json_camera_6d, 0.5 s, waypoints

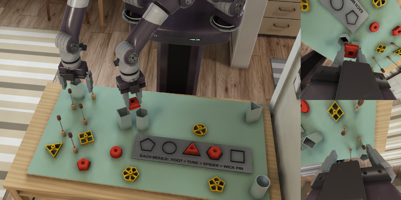R -285 -52 1336, 0 65 76, -99 -12 10, 94. L -66 5 1295, 5 73 69, -92 30 -25, 38. Base. Camera 2018, 0 -65 -76
{"right": {"position": [-0.285, -0.052, 1.336], "rotation": [-0.156, 0.748, -0.645, -0.988, -0.120, 0.099], "gripper": 0.094}, "left": {"position": [-0.066, 0.005, 1.295], "rotation": [0.386, 0.619, -0.684, -0.921, 0.298, -0.250], "gripper": 0.038}, "base": [0.000, 0.000, 0.000]}

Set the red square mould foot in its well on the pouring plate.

{"right": {"position": [-0.265, -0.037, 1.317], "rotation": [-0.155, 0.738, -0.656, -0.988, -0.120, 0.099], "gripper": 0.068}, "left": {"position": [-0.030, 0.014, 1.288], "rotation": [0.344, 0.632, -0.695, -0.938, 0.267, -0.221], "gripper": 0.000}, "base": [0.000, 0.000, 0.000]}
